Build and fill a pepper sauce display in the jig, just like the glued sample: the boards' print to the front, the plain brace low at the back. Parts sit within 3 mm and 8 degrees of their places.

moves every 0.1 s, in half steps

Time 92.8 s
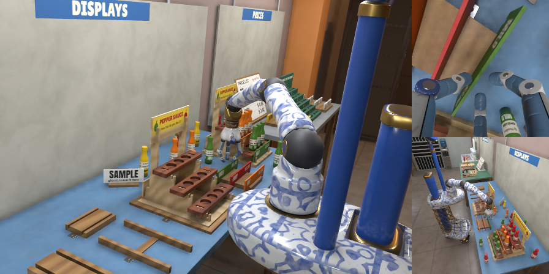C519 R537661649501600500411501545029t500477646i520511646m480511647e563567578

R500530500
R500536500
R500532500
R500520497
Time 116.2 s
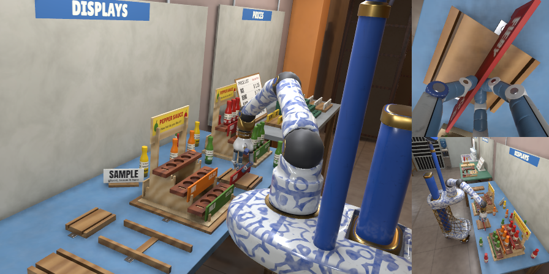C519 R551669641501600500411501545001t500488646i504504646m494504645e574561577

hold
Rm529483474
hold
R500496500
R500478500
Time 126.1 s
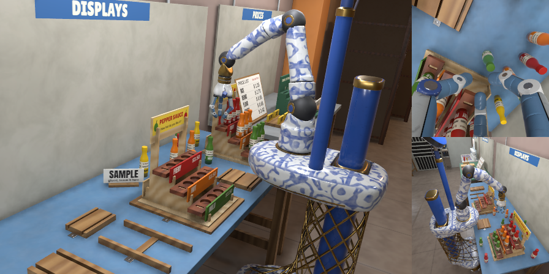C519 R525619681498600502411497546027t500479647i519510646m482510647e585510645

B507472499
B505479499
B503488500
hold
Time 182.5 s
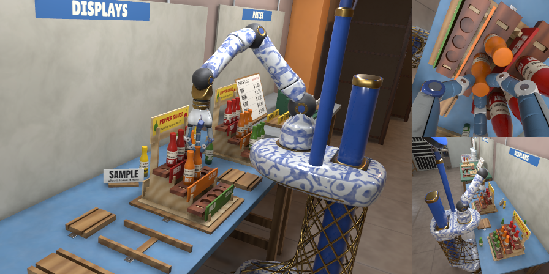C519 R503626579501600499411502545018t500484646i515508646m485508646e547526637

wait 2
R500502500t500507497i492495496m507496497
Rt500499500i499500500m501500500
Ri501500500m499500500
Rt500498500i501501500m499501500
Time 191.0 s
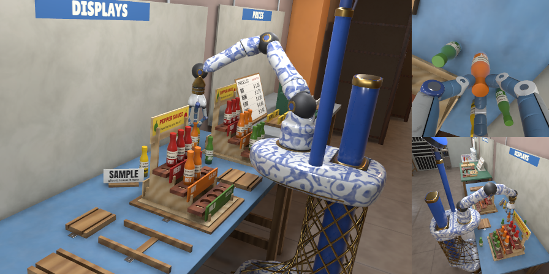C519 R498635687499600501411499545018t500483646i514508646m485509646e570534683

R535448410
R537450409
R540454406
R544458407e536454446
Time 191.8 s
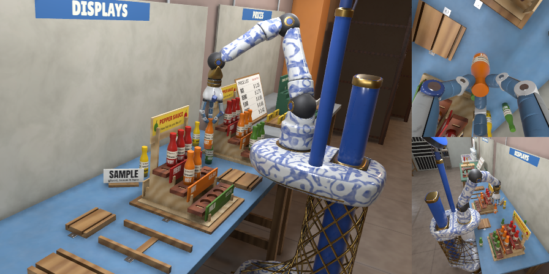C519 R515618649499600501411499545018t500483646i514508646m485509646e584513659

R538476399e526472436
R529478397e518478440
R519482394e503486451
R506486391e487496469
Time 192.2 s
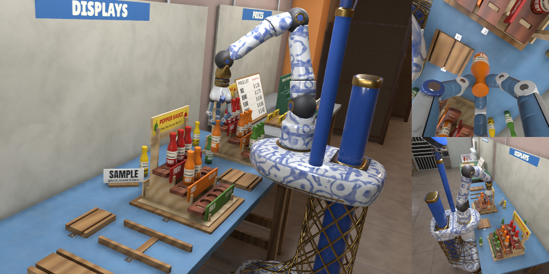C519 R521613628500600501411499545018t500483646i514508646m485509646e588508646

R491492390i485492492m514490492e462506490
R477496391e439516502
R466502395
R457506404
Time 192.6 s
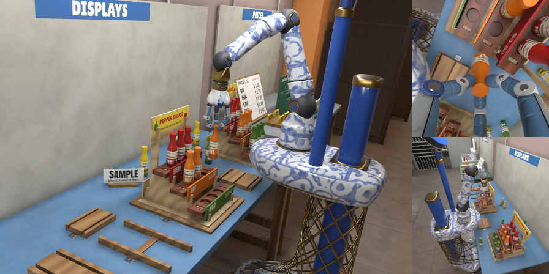C519 R517613606500600501411500545018t500483646i514508646m484509646e577511645

R455510415
R460512432
R473514457
R485514477
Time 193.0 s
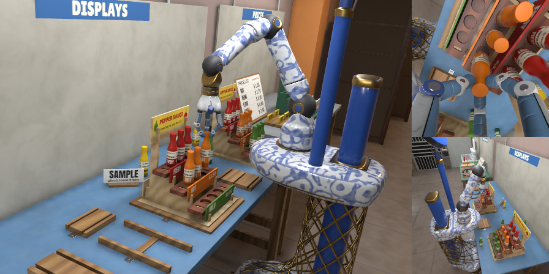C519 R510616591501600501411500545018t500483646i514508646m484509646e562517642

R493510492
hold
hold
hold
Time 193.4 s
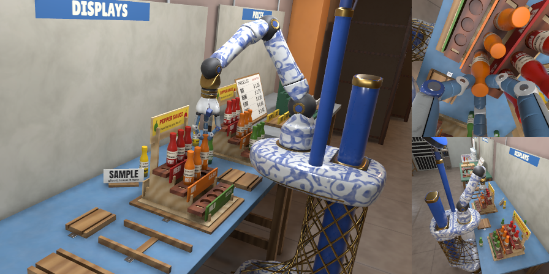C519 R509617590500600500411500545018t500483646i514508646m484509646e560518641

R500508500
R500520500501500498500
R500524500
R500522500
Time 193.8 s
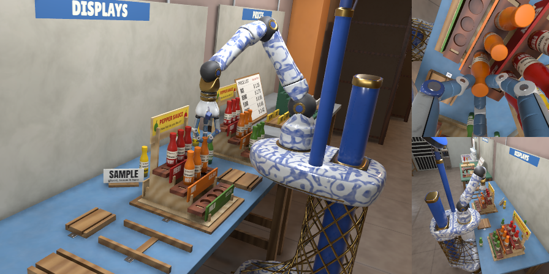C519 R509621590501600501411500545018t500483646i514508646m484509646e558519641

R500518500e485510506
R500516500e487510507
R500518500e489508504
R502518501e491506498
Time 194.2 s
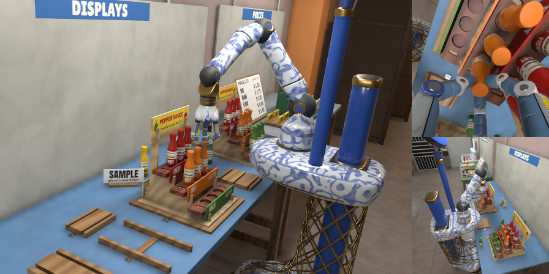C519 R509625590501600501411500545018t500483646i514508646m484509646e555521642

R502512501e496504499
Re498502499
R500500500
Rt500512494i487492492m515492492
R500502500t500509496i490494495m512494494
Rt500503499i496498499m504498499
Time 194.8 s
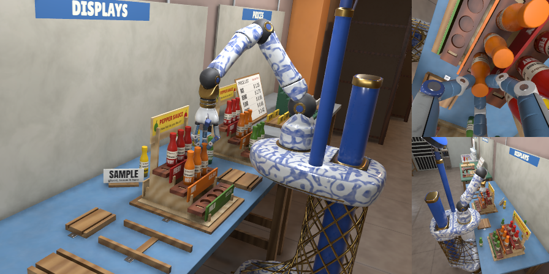C519 R509626590501600501411500545019t500483646i514509646m484509646e555521642

Rt500499500i501500500m499500500
Rt500499500i501501500m499500500
Rt500498500i501501500m498501500
Rt500498500i502501500m498501500
Rt500496500i504502500m496502500
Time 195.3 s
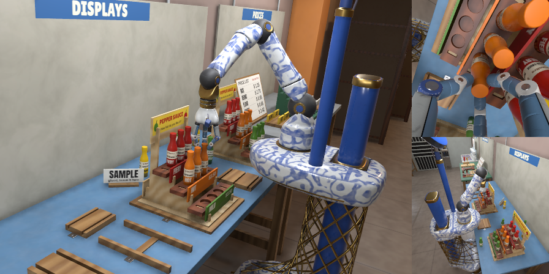C519 R509627590501600501411500545024t500480646i516510646m481510646e555522642

Ri503502500m497501500
Rt500497500i504502500m499501500
Rt500498500m500501500
Rm500501500
Rt500499500
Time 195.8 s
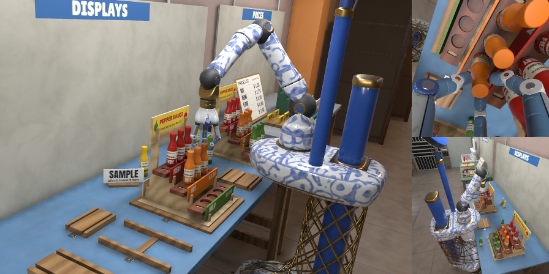C519 R509627590501600501411500545032t500476646i521512646m479512646e555522642

hold
hold
R500478500
R500460500
R502460507
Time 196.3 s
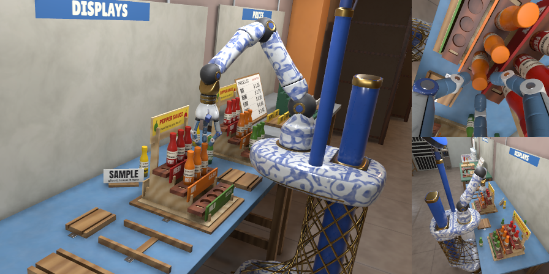C519 R509621590501600501411500545032t500476646i521512646m479512646e557520642

R505474517
R507480539
R512482564t500499500i501501500m499501500
R518484589
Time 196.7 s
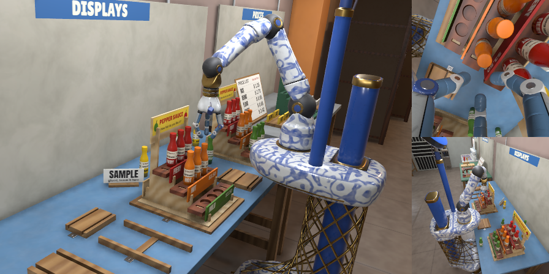C519 R511617600500600501411500545033t500475646i521512646m479512646e564516645

R521486604t500498500i502501500m498501500e563478533
R520488612
R518490615t500498500i502501500m498501500
R516492613
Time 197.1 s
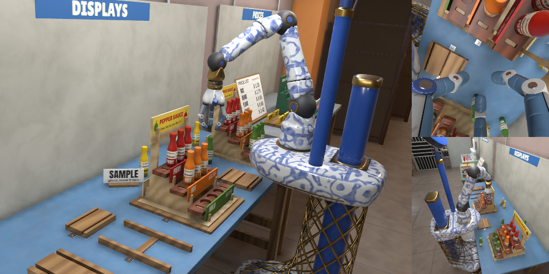C519 R514615623500600500411500545037t500473646i523513646m477513646e578512650

R513494614t500498500i502501500m498501500e544494522
R509500613e532502531
R505506615500500500500t500498500i502501500m498501500e521508538
R499516612e509514546
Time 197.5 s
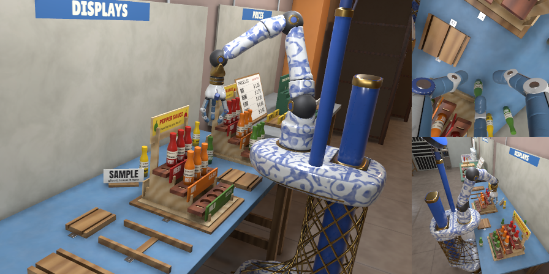C519 R516615647500600500411501545041t500471646i525514646m475514646e585512656

R497528608t500498500e500520554
R495544604
R496554600
R500562595
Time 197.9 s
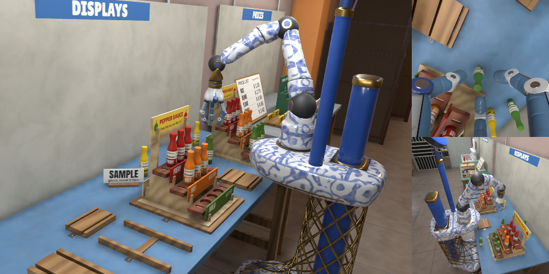C519 R516625668501600499411501545043t500470646i525515646m475515646e584517669

R502568589502500501500
R503568579
R503566567e488540550
R502554545
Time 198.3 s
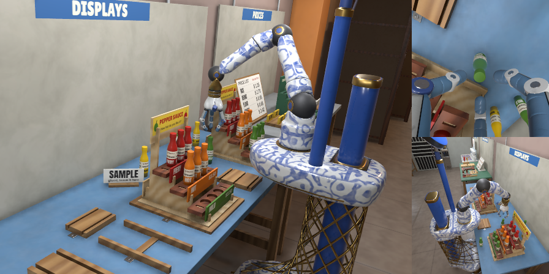C519 R516638684501600499411501545044t500470646i525515646m475515646e581526680

R501540524
R501520508
hold
R500500500
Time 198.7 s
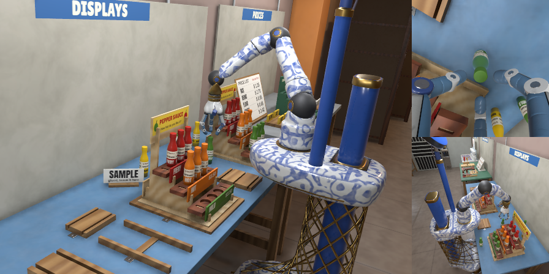C519 R517642686500600500411500545044t500470646i525515646m475515646e580529683

hold
hold
hold
R500516500
R500532500
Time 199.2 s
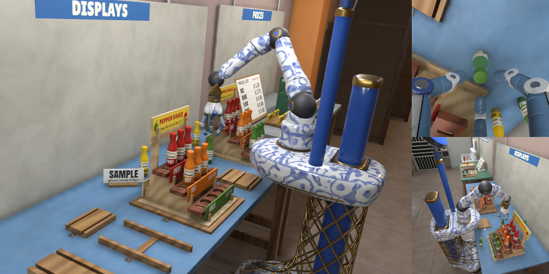C519 R517644686500600500411500545044t500470646i525515646m475515646e579529683

R498540499
R501534498
R501520498
hold
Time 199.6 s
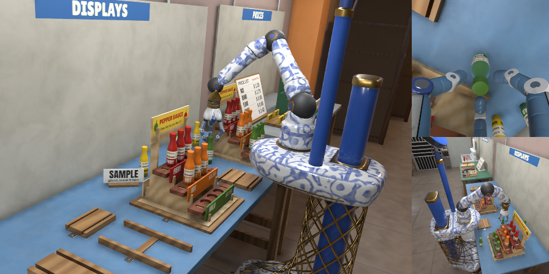C519 R516650685500600500411500545044t500470646i525515646m475515646e576532685

hold
Rt500502500i498499500m502499500
Rt500508500i493496500m507496500
Rt500511500i490494500m510494500
Rt500512500i490494500m510494500
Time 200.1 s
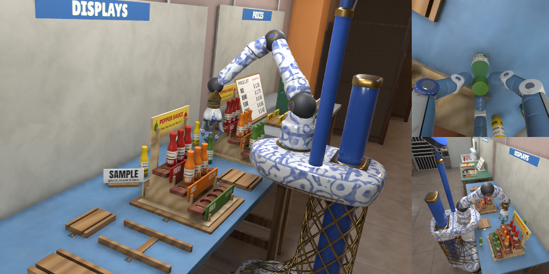C519 R516650685500600500411500545027t500478646i519511647m481511647e576532685

Rt500502499i498499499m502499499
Rt500505498i493496497m507496497
Rt500509495i488493493m512493493
Rt500513495i484491492m516491492
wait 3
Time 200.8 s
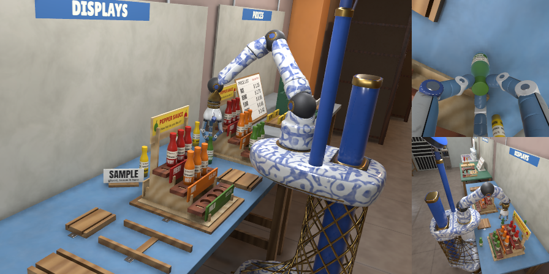C519 R516650685500600500411500545018t500483646i515509646m486509645e576532685

R500486500i486491492
R501472496
R502466481
R506466461e512476479
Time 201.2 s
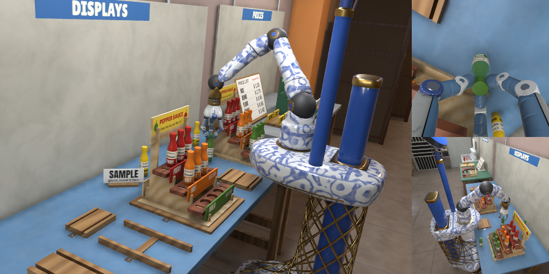C519 R517646684500600500411500545018t500482646i515509646m486509645e578529683

R508462437
R511456419
R513454408
R514456403
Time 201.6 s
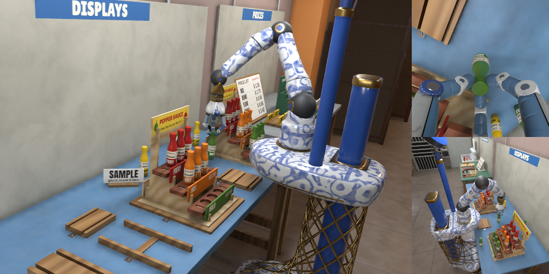C519 R519638669500600500411500545018t500482646i515508646m486509645e580521673

R514456400e512464443
R515456399e515468443
R515456399e517470441
R515456399e517472441
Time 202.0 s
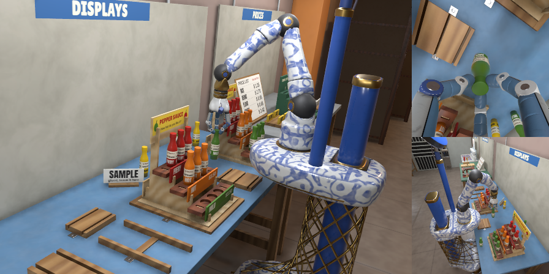C519 R522629648500600501411499545018t500482646i515508646m486509645e583514660

R515458399
R515460399
R513460398
R512462396
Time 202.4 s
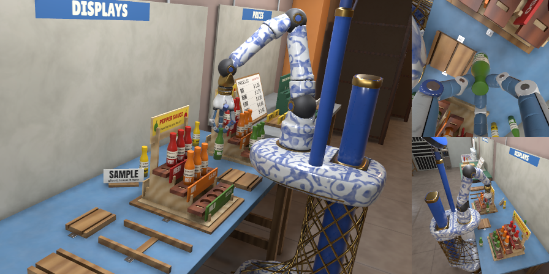C519 R525620627500600501411499545018t500482646i515508646m486509645e587509647

R510466395e507490457
R507468393e497496469
R503474392e479502481
R500480389e461508491
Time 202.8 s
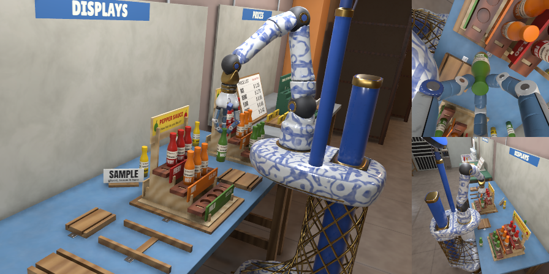C519 R527614606500600501411499545018t500482646i515508646m486509645e586507639

R494490390e437516498
R486500391499500502500i486492492m513491492e418524496
R479514393
R471524396497500500500
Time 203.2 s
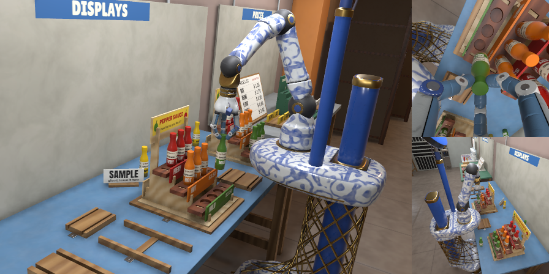C519 R524614583500600501411499545018t500482646i515509646m486508645e571512637

R466536403
R461542409
R463546421
R466546437
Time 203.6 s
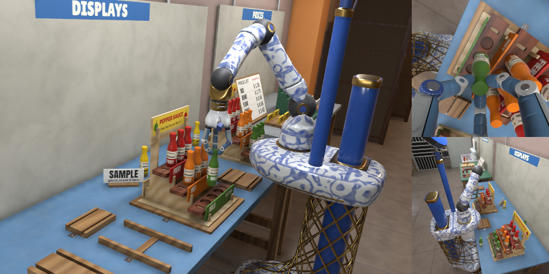C519 R517623564501600501411500545018t500482646i515509645m486508645e552522627

R476540460e457536473
R485530480
R492514494
hold
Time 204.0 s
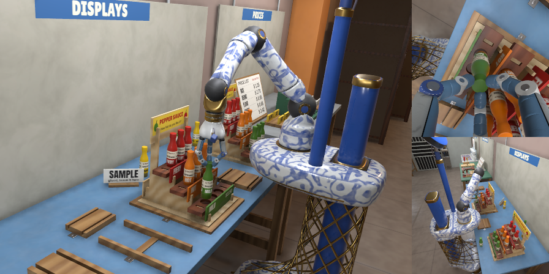C519 R514630559500600500411500545018t500482646i514509645m486508645e546528623

R500498500
hold
R499500502t500512494i488491493m512492493
R499506504498500499500
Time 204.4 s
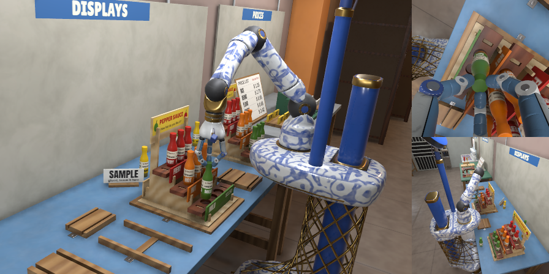C519 R514630559500600500411500545018t500482646i514509645m486508645e546528623

R501514506497500495500
R499518504
R499518502
R500516500
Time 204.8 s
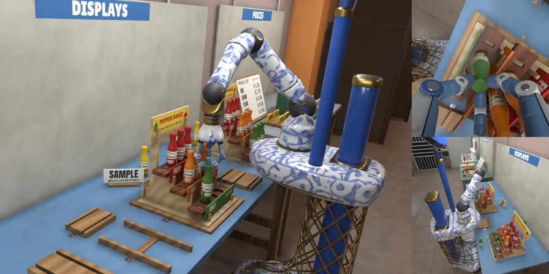C519 R513633559502600499411503545018t500482646i514509645m486508645e544530623

R502514501
R500514500
R500516500i488490493
R500512500
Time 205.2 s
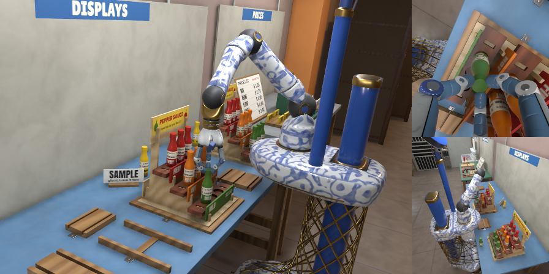C519 R513637559502600499411503545018t500482646i514509645m486508645e542531622

R502504501
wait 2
Rt500510495i491492495m509494496
Rt500503499i497497499m503498499
Rt500499500i501500500m499500500
Rt500499500i501501500m499501500
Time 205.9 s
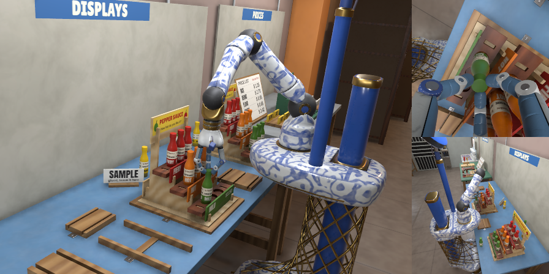C519 R514637559502600498411503545020t500480646i515508646m486508645e542531622

Rt500499500i501501500m498501500
Rt500498500i502501500m498501500
Rt500497500i503502500m497502500
Rm498501500
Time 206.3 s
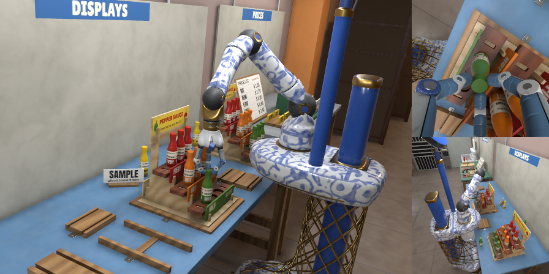C519 R514637559502600499411503545025t500478646i517510646m483509645e542531622

R500500500m498501500
Ri502501501m498501501
Rt500499500m497502501
Ri502501501
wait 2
R500480500
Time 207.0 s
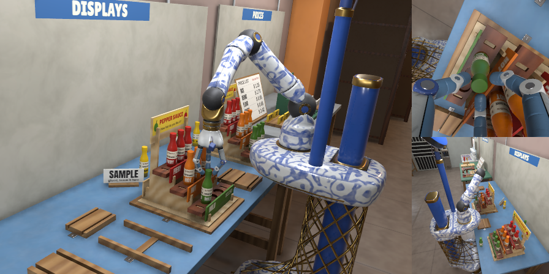C519 R514638559502600499411503545032t500476646i521512647m480512646e542531622

R500462503
R502460507
R503470515500498500500
R508474538499494502500e524478534
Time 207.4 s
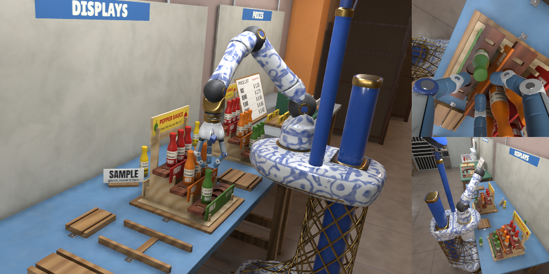C519 R514631561502600498411502545032t500476646i521512647m479512646e546528625

R517470562499492502500e537468550
R525466584500490503500e555458560
R527464597500488503500
R529466604499486502500
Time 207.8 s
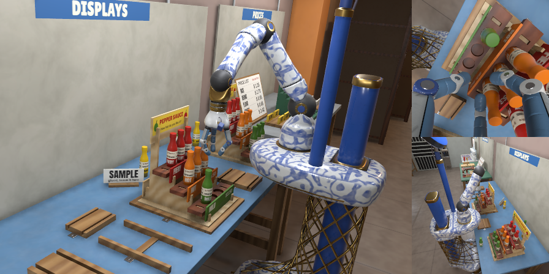C519 R518624576499600498408500538032t500476646i521512647m479512646e557519636

R531466605499484502500t500499500i501501500m499501500
R533466606500484503500e601460543
R534468605500486503500e605466536
R535472600500486503500e598476535
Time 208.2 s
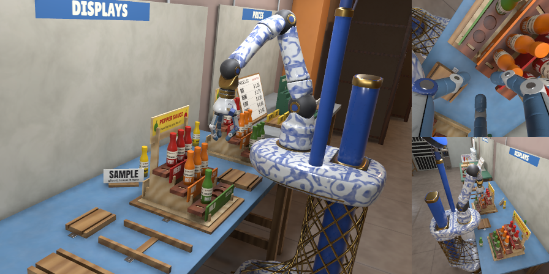C519 R524617598496600496404498528034t500475646i522513647m479513646e578510646

R534474595500486503500t500499500i501500500m499500500e580496560
R536474596500486503500e571514591
R536472601500484503500e573530610
R541472602500484503500
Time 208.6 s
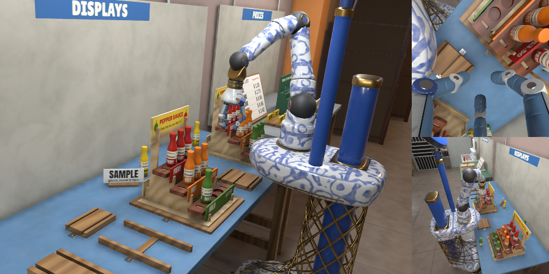C519 R532611618494600495402495518036t500474646i522513647m478513646e595512663

R543472602502484504500t500499500i501501500m499501500
R546474602502482504500
R549478601501482506500t500499500i501501500m499501500
R553480600501482506500
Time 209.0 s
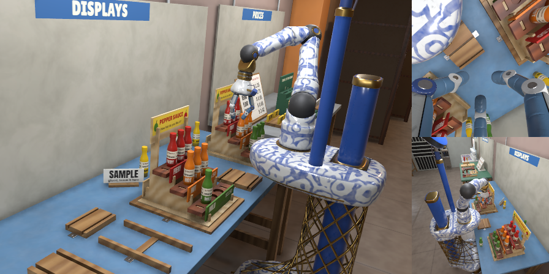C519 R541606639490599493401490505038t500473646i523514647m477513646e615525683

R556482599503480505500t500499500i501500500m499501500
R560488597503480505500
R564492596503480505500t500499500i501501500m499501500
R569498592503478505500t500499500m499500500
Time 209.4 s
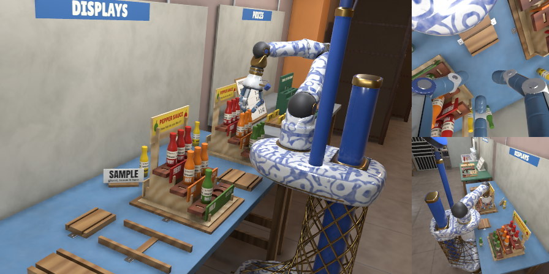C519 R553603659485599492402485491040t500472646i524514647m476514646e638544691

R573504588505478507500t500499500i501501500m499500500
R577514583504478508500t500499500m499500500
R579522577502478507500t500499500i501500500
R581536571503476505500t500499500i501500500m499501500
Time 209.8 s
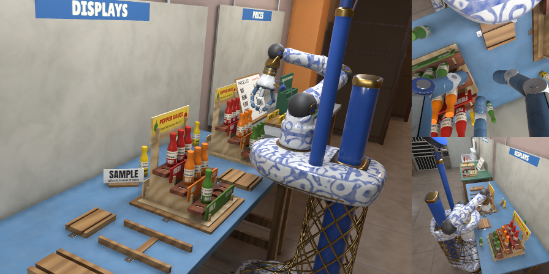C519 R569606676480598491405479476042t500471646i525515647m475514646e659566689

R581548563505476504500t500499500e574588449
R581558553503478503500e569574437
R581566543503480503500e566554422
R579574536503480503500e556556422
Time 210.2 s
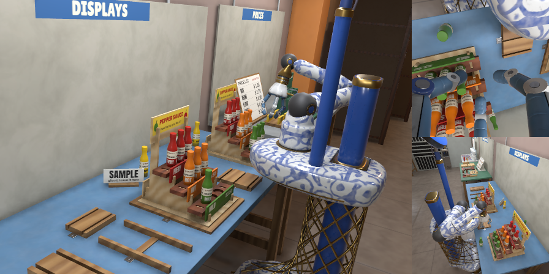C519 R585617687478597489411475460043t500470646i526515647m474515646e673583676

R575580528503482503500
R568582521502484501500
R557578515502486501500e525540438
R539564509501488498500e521514452
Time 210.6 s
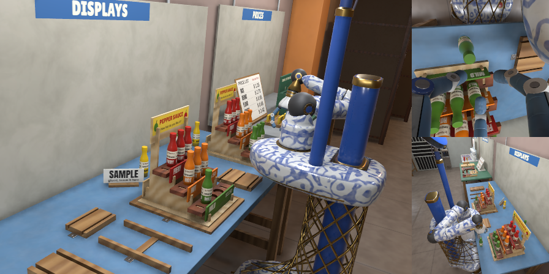C519 R599633692477596487418473450044t500470646i526515647m474515646e681596661

R523548503501494498500e511508470
R510528500e503510487
hold
hold
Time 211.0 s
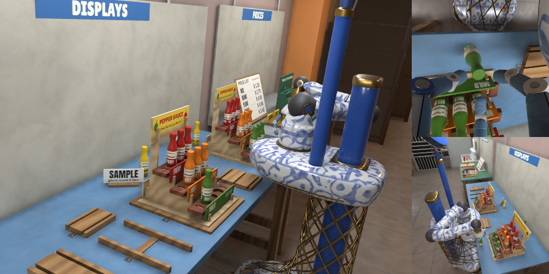C519 R602640692478597487419474448044t500470646i526515647m474515646e683598657

hold
R496520499
R494542498
R493550497
